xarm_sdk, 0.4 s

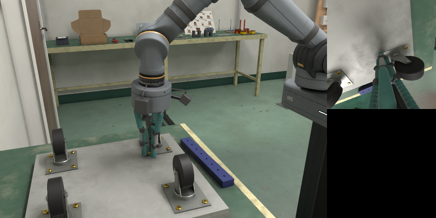R 597 -31 826, 4 -9 -100, 43 -90 9, 15. Base. Camera 754 651 1215, -26 -90 -36, -96 29 -2
arm.set_servo_cartesian([596.9, -30.8, 825.7, 174.6, 0.2, 25.4])
arm.set_gripper_position(98)
base.move(0.0, 0.0, 0.0)

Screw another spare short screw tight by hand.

arm.set_servo_cartesian([602.3, -30.4, 825.7, 174.6, 0.4, -10.9])
arm.set_gripper_position(0)
base.move(0.0, -0.1, 0.0)
